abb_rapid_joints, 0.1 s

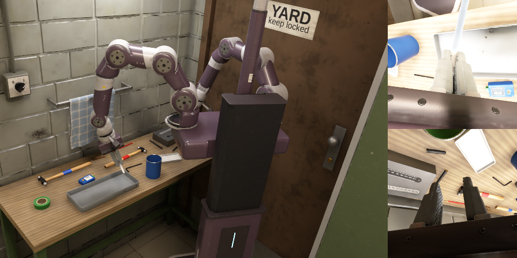R joints -26 37 39 81 56 24 -99, 419 67 170, 0 37 -93, -95 29 11, 32. L joints 77 32 42 98 7 29 -74, 129 426 155, -2 -35 -94, -16 93 -34, 8. Torso joints 859. Base. Camera -1143 556 1011, 84 -29 -47, -27 -96 11
T_ROB_R: MoveAbsJ [-25.7,37.1,38.9,80.7,56.3,23.5,-98.7], vmax, fine, tool0;
T_ROB_R: g_MoveTo 32.1;
T_ROB_L: MoveAbsJ [76.9,31.9,41.8,97.6,6.8,28.8,-74.4], vmax, fine, tool0;
T_ROB_L: g_MoveTo 7.8;
Set_torso [858.6];
Set_base [0.0,0.0,0.0];

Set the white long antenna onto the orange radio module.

T_ROB_R: MoveAbsJ [-23.8,31.9,42.9,83.2,66.3,25.7,-97.3], vmax, fine, tool0;
T_ROB_L: MoveAbsJ [69.2,29.0,42.7,102.5,16.2,30.7,-61.5], vmax, fine, tool0;
T_ROB_L: g_MoveTo 0.0;
Set_base [0.1,-0.1,0.0];
